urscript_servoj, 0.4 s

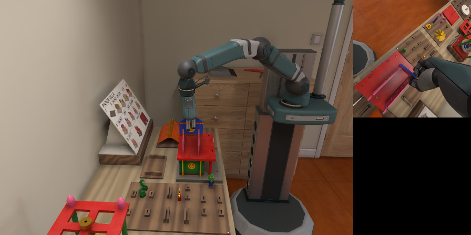R joints 61 48 57 76 -64, 332 -534 266, -60 -3 -80, 80 5 -60, 0, tips 19 58 116, 23 65 94, 5 67 99. Torso joints 636. Base. Camera 1347 -526 745, -91 -6 -42, -6 100 -1
servoj([1.0598, 0.8335, 0.9868, 1.3291, -1.1173])
rq_move(255)
set_thumb([0.019, 0.058, 0.116])
set_index([0.023, 0.065, 0.094])
set_middle([0.005, 0.067, 0.099])
set_torso([0.636])
set_base([0.000, 0.000, 0.0000])

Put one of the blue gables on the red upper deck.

servoj([1.0572, 0.8289, 1.0130, 1.2981, -1.1002])
set_thumb([0.021, 0.067, 0.110])
set_index([0.023, 0.063, 0.094])
set_middle([0.005, 0.066, 0.099])
set_base([0.000, 0.000, -0.0001])
